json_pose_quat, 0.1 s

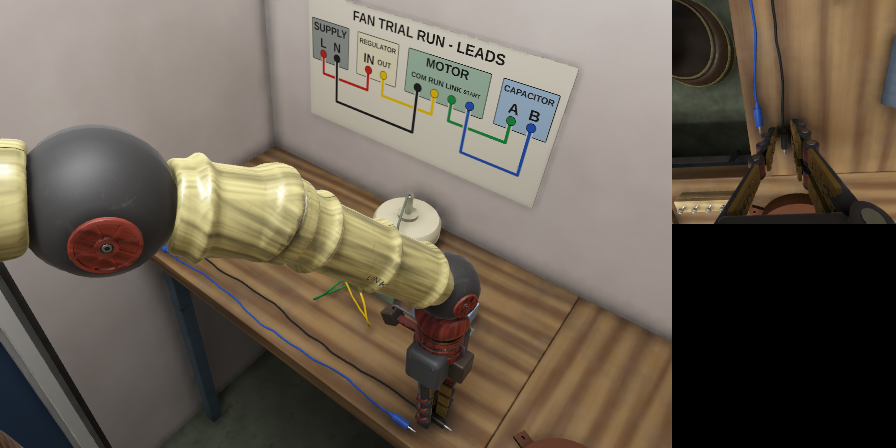R 665 -243 841, 1 -7 -100, 99 12 0, 22. Base. Camera 264 -442 1597, 52 54 -66, 73 -69 1
{"arm": {"position": [0.665, -0.243, 0.841], "rotation": [0.026, 0.662, 0.749, -0.021], "gripper": 0.022}, "base": [0.000, 0.000, 0.000]}

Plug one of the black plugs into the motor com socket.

{"arm": {"position": [0.665, -0.243, 0.840], "rotation": [0.025, 0.662, 0.749, -0.026], "gripper": 0.000}}
